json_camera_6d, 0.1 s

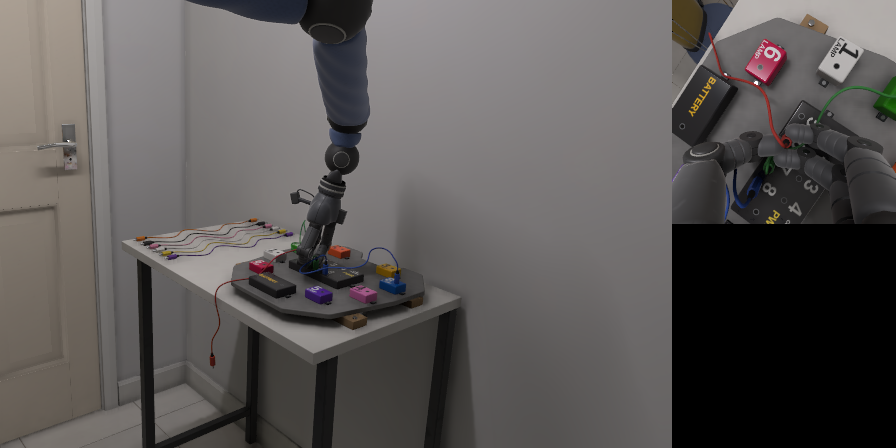R -68 95 1378, -31 92 25, 28 -16 95, 0, tips 0 -11 157, 15 11 159, -15 -1 155. Base. Camera 1335, 6 -96 -27
{"arm": {"position": [-0.068, 0.095, 1.378], "rotation": [-0.910, -0.361, 0.204, 0.277, -0.163, 0.947], "gripper": 0.000, "thumb": [0.000, -0.011, 0.157], "index": [0.015, 0.011, 0.159], "middle": [-0.015, -0.001, 0.155]}, "base": [0.000, 0.000, 0.000]}

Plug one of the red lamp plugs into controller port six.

{"arm": {"position": [-0.067, 0.095, 1.378], "rotation": [-0.906, -0.370, 0.206, 0.280, -0.159, 0.947], "gripper": 0.000, "thumb": [0.000, 0.012, 0.141], "index": [0.015, -0.011, 0.146], "middle": [-0.015, -0.010, 0.148]}, "base": [0.000, 0.000, 0.001]}
